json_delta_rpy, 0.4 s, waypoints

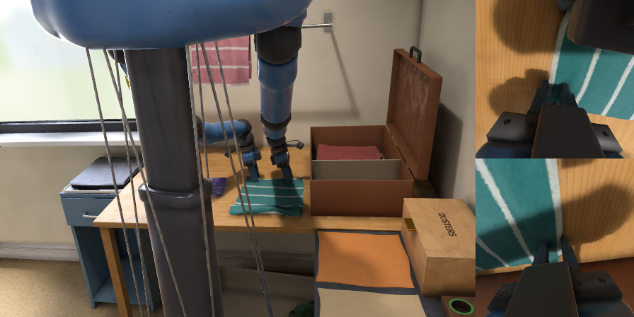R 593 -90 776, 4 -26 -96, 98 22 -2, 29. L 572 51 775, 2 -19 -98, -98 -21 2, 29. Base. Camera -895 -507 1516, 85 37 -38, 37 -93 -8

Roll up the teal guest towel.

{"right": {"position": {"x": 0.6, "y": -0.2, "z": -3.4}, "rotation": {"roll": 0.1, "pitch": 0.1, "yaw": -0.2}, "grip": 0.24}, "left": {"position": {"x": 0.8, "y": -0.1, "z": -2.4}, "rotation": {"roll": -0.1, "pitch": -0.4, "yaw": 0.0}, "grip": 0.24}, "base": {"forward": 0.1, "left": 0.0, "turn_left": 0.0}}
